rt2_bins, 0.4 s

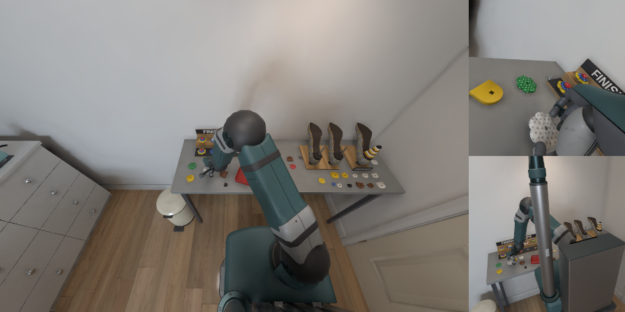R 501 332 30, -3 11 -99, 89 45 3, 29, tips 16 18 107, 16 78 108, 6 44 67. Base. Camera 15 174 802, 61 1 -79, 1 -100 0

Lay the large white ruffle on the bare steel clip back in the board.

0 160 93 147 157 119 85 185 128 127 128 128 128 128 128 128 128 128 128 128
